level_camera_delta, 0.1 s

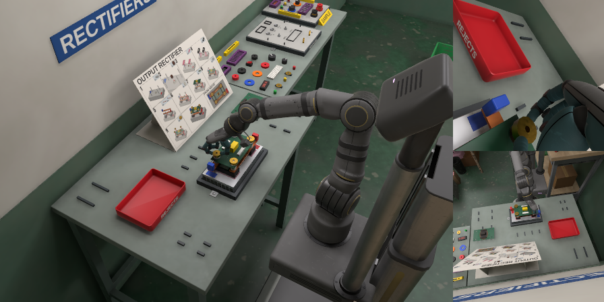R -31 927 907, 0 100 0, -99 0 13, 11, tips 14 22 91, 15 55 92, 6 37 55. Base. Camera 1032, 0 71 71, 100 0 0

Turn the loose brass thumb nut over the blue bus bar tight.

R501502500500555500489t501507497i502490495m500500499 B500500500
